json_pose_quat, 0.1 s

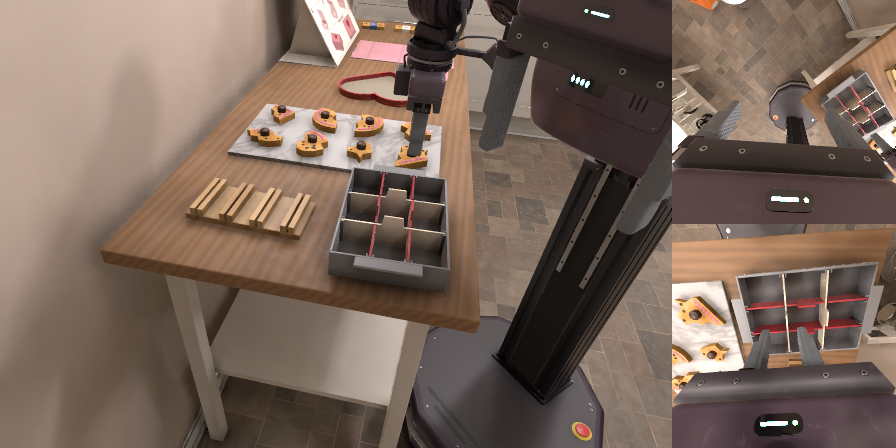R 321 -167 159, 0 0 -100, 67 74 0, 35. L 489 152 330, 0 0 -100, 0 -100 0, 110. Base. Camera 777 297 493, -44 -65 -63, -85 53 4
{"right": {"position": [0.321, -0.167, 0.159], "rotation": [0.001, 0.357, 0.934, 0.002], "gripper": 0.035}, "left": {"position": [0.489, 0.152, 0.330], "rotation": [0.001, -1.000, 0.000, 0.001], "gripper": 0.110}, "base": [0.000, 0.000, 0.000]}

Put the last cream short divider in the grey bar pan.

{"right": {"position": [0.305, -0.158, 0.178], "rotation": [0.000, 0.357, 0.934, 0.000]}, "left": {"rotation": [0.000, -1.000, 0.000, 0.001]}}
